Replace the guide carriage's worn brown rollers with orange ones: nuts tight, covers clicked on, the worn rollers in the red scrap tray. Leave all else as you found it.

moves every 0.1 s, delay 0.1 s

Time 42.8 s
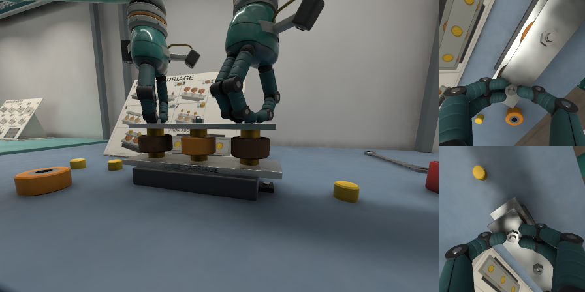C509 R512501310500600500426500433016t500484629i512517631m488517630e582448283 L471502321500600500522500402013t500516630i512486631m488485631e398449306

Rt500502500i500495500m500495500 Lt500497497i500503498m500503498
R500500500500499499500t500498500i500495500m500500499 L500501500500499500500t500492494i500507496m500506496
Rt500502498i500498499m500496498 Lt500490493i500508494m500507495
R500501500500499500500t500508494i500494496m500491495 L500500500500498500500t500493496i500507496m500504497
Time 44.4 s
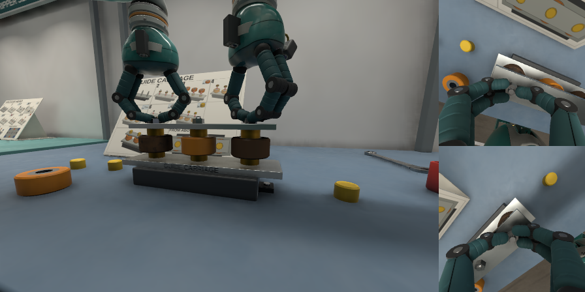C509 R512501311500600500559500419008t500486629i512508628m488514631e581454285 L471502322500600500599500516008t500514629i512488631m488489630e398446305

R500501498499444500500 L500501502499442500500
R500501497499443500500e501504501 L500501502499441500500e501495499
R500501497499443500500e502493498 L499501501500441500500t500492496
R501501497499444500500 L499501501500442500500i500510495m500508496
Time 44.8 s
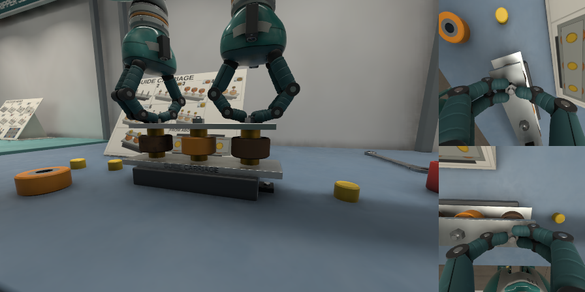C509 R511501311500600500599500489008t500486629i512508628m488514631e581457286 L471502322500600500550501587008t500513629i512488631m488489630e399444304

R501501497499445500500 L499501501500442499500
R502501497500444500500t500508496i500498499m500489494 L499501501500441499500
R502501497500444500500e503499499 L499501501500441500500e500495498
R503502498499444500500e502492498 L499501501499442500500t500493497i500509495
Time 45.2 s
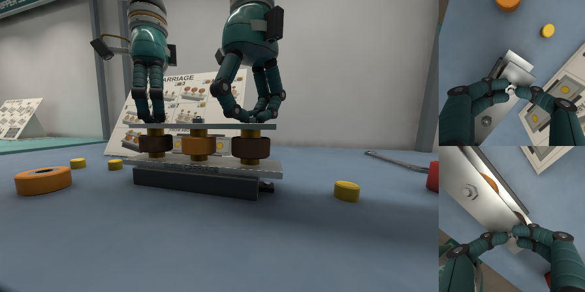C509 R511501310500600500574500567008t500486629i512508628m488514631e580457286 L471502322501600500465500594008t500513629i512488631m488489630e398443303

R503502498499444500500 L499501500499442500500
R503501498499445500500 L499502500500451500500m500507496e500496498
R504502499499445499500 L499502501500473500500
R504502499500444500500e503495498
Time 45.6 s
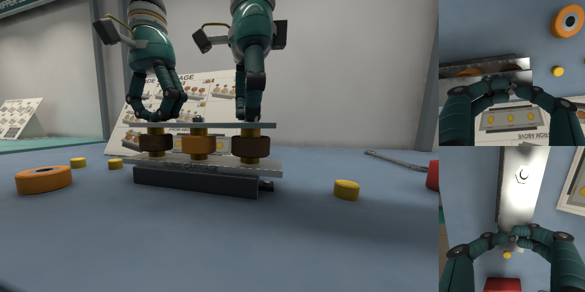C509 R511500310500600500510500600008t500487629i512508628m488514631e581456286 L471502322500600500411500545008t500513629i512488631m488489630e398441303

R504502500500444500500e505493497
R503502501499453500500
R503502501499475499500
hold
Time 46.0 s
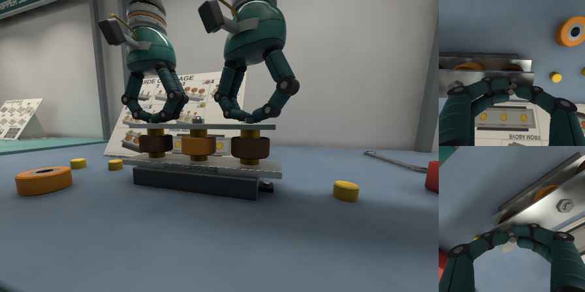C509 R511501310500600500428500570008t500487629i512509628m488515631e581456286 L470502322500600500405500531008t500513629i512488631m488489630e398441303

hold
R502501501500502500500t500506497m500490494 L500501500500502501500t500494497i500508496
R503501502500504500500t500502499i500499500m500496498 L499501500500504501500t500498499i500503499m500503499
R503501502500505500500t500499500i500501500m500501500 L499501500500505500500t500501500i500499500m500499500
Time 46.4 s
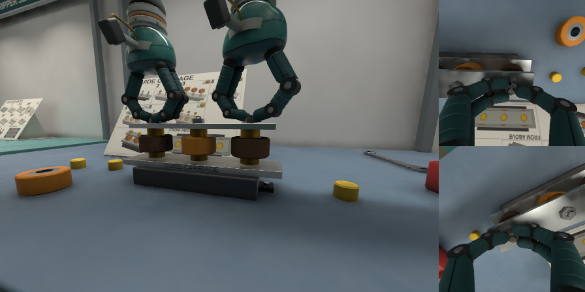C509 R511501309500600500424500565008t500487629i512508628m488515631e581456286 L471502322500600500405500531008t500513629i512488631m488489630e398441303

R503501501500509499500t500498500i500502500m500502500 L499501500500508500500t500502500i500498500m500498500
R502501501500528499500t500496500i500503500m500503500 L500501500500527500500t500503500i500497500m500496500
R502501502500548500500t500495500i500504500m500504500 L500501500500547501500t500505500i500496500m500496500
R501500501501557500500i500507501 L500500500500556501500t500505500i500495499m500493500
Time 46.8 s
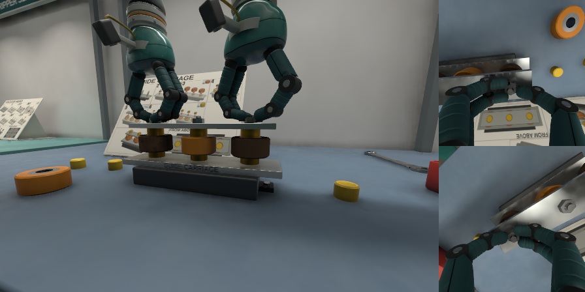C509 R512501309500600500439501579012t500485629i512510629m488517631e581455286 L470502322500600500414500550011t500515629i512486631m488488630e398442303

R501500501501559499500i500509502m500501499e501489497 L501500500500558500500t500503500i500497499m500494500e500502501
R501500501501559500500i500508502 L501500501500558500500
R501500500501559500500 L501500500501558500500m500499500
R500500500500558500500i500501501 L501501500501558500500
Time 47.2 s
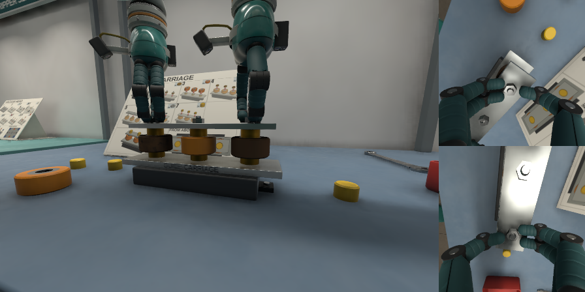C509 R512501310500600500520500598020t500481629i512518630m488519631e581452285 L471502322500600500481500598021t500519629i512482630m488481630e398443303

R499500500500557500500i500499500e500489497 L500500500501557500500e501502501
R499500501501558500500i500498500 L501500500500558501500
R500500500501558500500 L501500499500558500500
R501500500500558500500 L501500500500558500500e499503501
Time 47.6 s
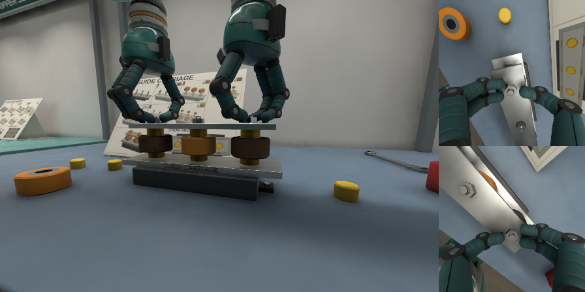C509 R512501310500600500588500548021t500481629i512519631m488519631e581448283 L471502322500600500563500577021t500520629i512482630m488481630e398445304

R500500501500558500500 L500500500501557500500
R500500501501558500500 L500500499501557500500
R500500500501557499500e498487496 L499500499500558501500e500503501
R500500500500557500500 L500500499500558501500
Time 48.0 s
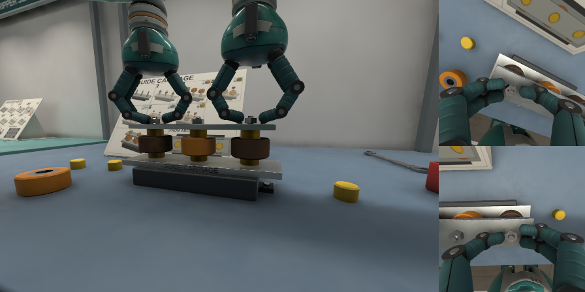C509 R512501310500600500593500463021t500481629i512519631m488519631e581444282 L471502322500600500600500502021t500520629i512482630m488481630e398447305

R500500500500558500500 L500500499500558500500
R501500501500558500500e497486495 L500500500500558500500e499502500
R501500500501558499500 L499500500501557500500
R501500500501557499500 L499500499501557500500
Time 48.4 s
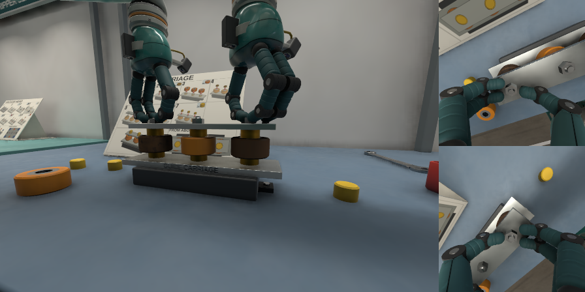C509 R512501310500600499532499405021t500481629i512519631m488519631e580438280 L471502322500600500565500424021t500520629i512482630m488481630e398448305

R500500500500557500500 L499500500500558500500
R501500500500558500500 L500500501500558500500e500503501
R501500500501558500500 L500500500500557501500
R500500499501558500500 L499500500501558501500
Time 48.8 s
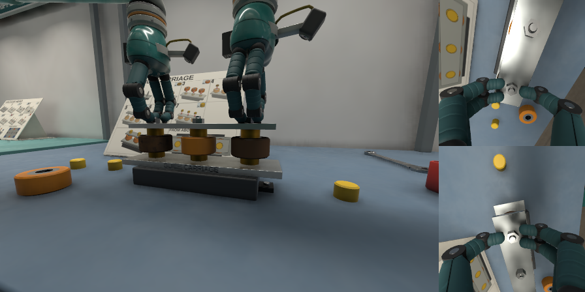C509 R512501310500600500448500415021t500481629i512519630m488519631e579433278 L471502322500600500484500401021t500520629i512482630m488481630e398450306

R500500499500553500500e493485493 L499501500500554500500
R500500500500533500500 L500500500500534500500
R500500500500512500500 L500500500500512500500
hold
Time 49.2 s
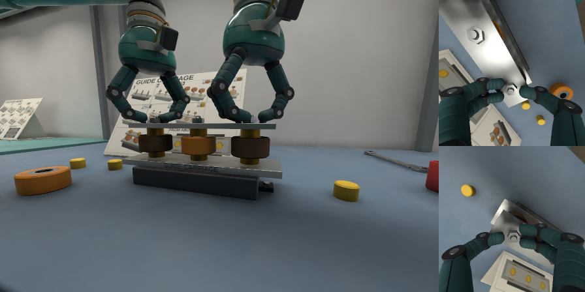C509 R512501310500600500405500470021t500481629i512519630m488519631e577427275 L470502322500600500423500436021t500520629i512482630m488481630e398452306

hold
R500500500500484500500t500504500i500496500m500496500 L500500500500479500500t500496500i500504500m500504500e501495499
R500500500500469500500i500495500m500495500 L500500500500459500500t500495500i500505500
R500500500500464500500i500495500 L501500500500452500500m500505500
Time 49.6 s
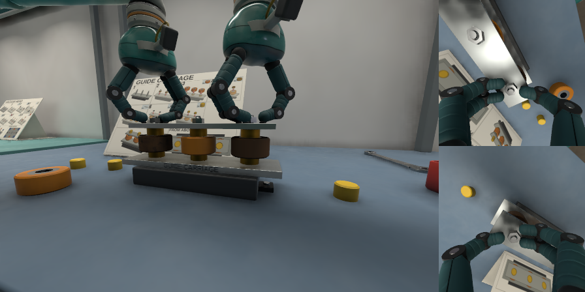C509 R512501310500600500405500469021t500481629i512519630m488519630e577427276 L470502322500600500424500435021t500519629i512482630m488481630e398451306

R500501500500466500500t500503500i500495500m500495500 L501501500500455500500t500497500i500505500m500505500
R500501500500478500500t500500501i500495500m500501500 L501500500500470499500t500502500i500504500m500505500
Rt500502498i500497498m500497498 L501500500500487499500t500500499i500501500m500501500
R501500500500498500500t500508495i500494496m500493496 L500500500500494500500t500494496i500505497m500504497
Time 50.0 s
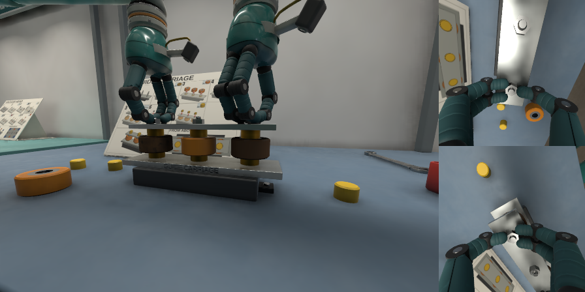C509 R512501310500600500432500427012t500485629i512513631m488514631e578431277 L471503321500600500481500402011t500516630i512487630m488487630e398451306

Rt500511493i500493495m500490495 L500500500500492500500t500488493i500509495m500508495e501496499
Rt500511493i500493496m500489495 L500500500500476500500t500487492i500510494m500509494
R500500499500499500500m500489494 L500500500500457500500t500487493i500511494m500509495
R500500499500497500500t500512493i500492496m500487494 L500500500500448500500t500489494i500509495m500508496
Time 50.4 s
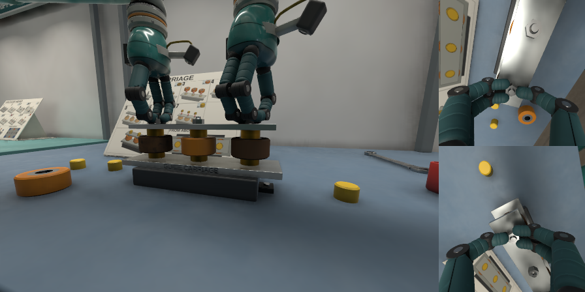C509 R512501310500600500435500424007t500487628i512509628m488513630e578431277 L471503321500600500497500400008t500514628i512489630m488489629e398450306

R500500499500493500500t500511494 L501500500499446500500e502494499
R500500499500488500500i500492497m500488495 L501500501499445499500i500510495
R500500499499481500500i500493497m500489495 L500500501500445499500i500509495m500508496
R500500500499467500500t500510495i500494497m500490495 L500500501500446500500t500490495m500508497
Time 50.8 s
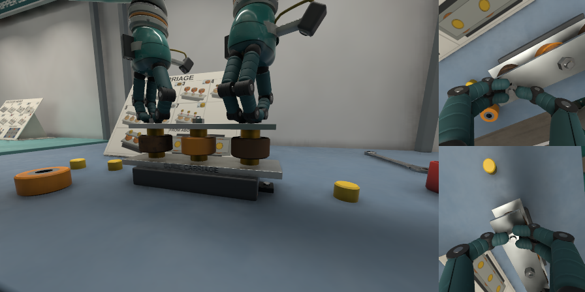C509 R512501310500600500443500418006t500487628i512509629m488512630e579432278 L471502322500600500575500434008t500514628i512489630m488489629e398448305

R500500500500453500500t500509495i500495497m500491495 L500500501500446500500e502495499
R500501499500447501500t500508496 L500500501500446500500t500491495i500508496m500507497
R500501499499446501500t500507496i500496498m500492496 L500501501500446499500
R500501499499445500500e502510504 L500501501499446499500t500492496m500506497
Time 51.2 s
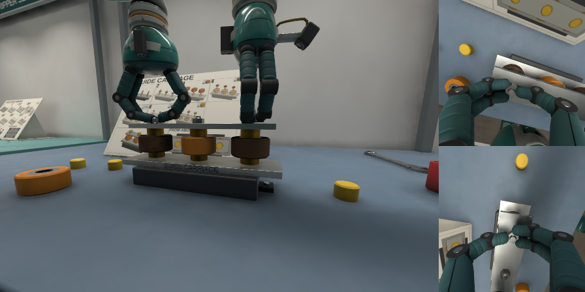C509 R512501310500600500502500400006t500487629i512508629m488512631e580437280 L471502322500600500600500509008t500514629i512489630m488489630e398446305

R500500499499445500500t500507496i500497498m500493496 L500501501499445499500i500507496
R500500499500445500500 L500501501500445500500e500495498
R500501498500445500500 L500501501500446500500t500493496
R500500498499445500500 L499501501500446500500
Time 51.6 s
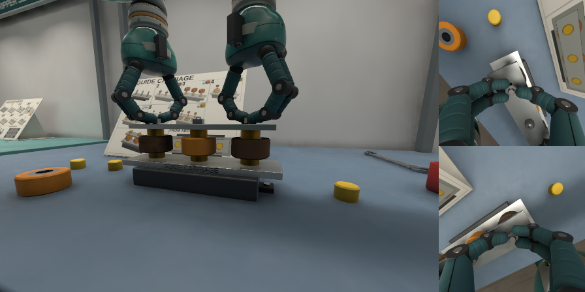C509 R512501311500600500575500434007t500486629i512508629m488512631e581442282 L471502322500600500561500579008t500514629i512489630m488489630e398445304

R500500498499445500500e502510503 L499501501500445499500
R501500498499445500500 L499501501500446500500
R501500498499446500500 L499501501500446500500e500495498
R501501498499446500500 L499501501500446500500
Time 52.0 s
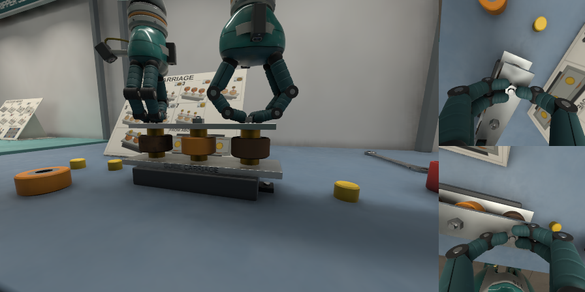C509 R511501310500600500600499510007t500486629i512508629m488512630e581446283 L471502322500600500485500599008t500514629i512488630m488488630e398444304

R502501497499445500500e503507501 L499501500500445500500
R502501498499445500500 L499501500499446499500
R502500498499445500500 L499501500500450499500e500497498
R503500498499445500500 L500501500500468500500
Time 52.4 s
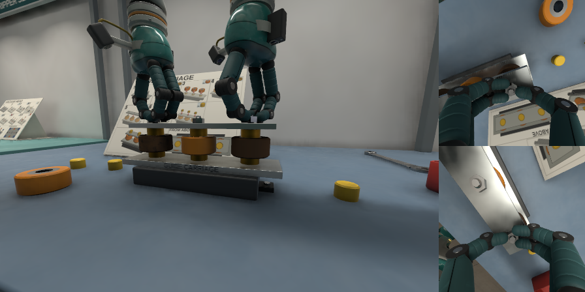C509 R511501310500600500561500579007t500486629i512508629m488512630e581450284 L471502322500600500417500556008t500514629i512488630m488488630e398442303

R503501499499446500500
R503501499499446500500t500508496i500495498m500491496
R503501500500445500500
R503501500500445500500e501506501
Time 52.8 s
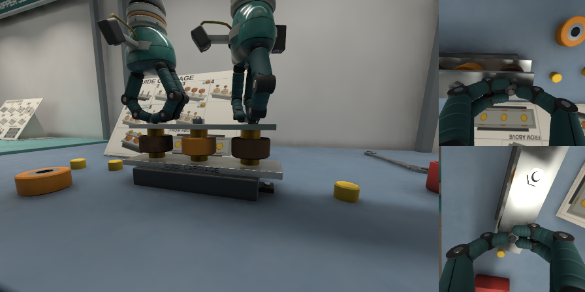C509 R511501310500600500483500599007t500487628i512509629m488512631e581454285 L471502322501600500405500531008t500514629i512488630m488489630e398441303

R503501500499450499500
R502501501500469499500
R502501501500488500500
hold
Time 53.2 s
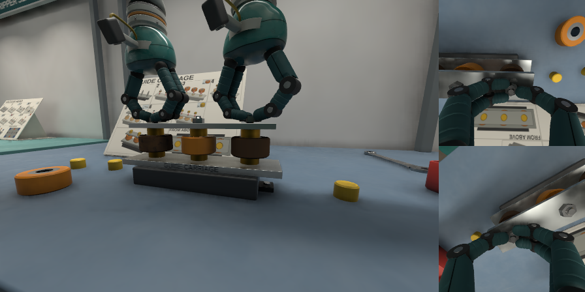C509 R512501309500600500425500566007t500487629i512509629m488512631e581456286 L471502322501600500405500531008t500514629i512488630m488489630e398441303

Rt500507497
Rt500505498i500497499m500493497 Lt500494497i500506497m500505498
R502501501500503499500t500502499i500499499m500498499 L500501500500501501500t500498499i500502499m500502499
R502501501500504499500t500499500i500501500m500501500 L500500501500503501500t500501500i500499500m500499500
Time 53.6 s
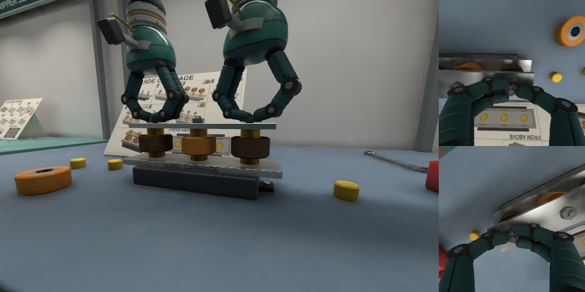C509 R512501309500600500423500564007t500487629i512509629m488512631e581456286 L471502322501600500405500531008t500514629i512488630m488489630e398441303

R502501502500505500500t500498500i500502500m500502500 L500500501500504500500t500502500i500498500m500498500
R502500502500509500500t500496499i500504500m500503499 L500501500500508500500t500504500i500497500m500496500
R501500501500527500500t500495500i500505500m500504500 L500500500500527500500t500505500i500496500m500495500
R501501501501547500500t500495500i500508501m500505500 L501500501500547500500t500503500i500496500e500501501
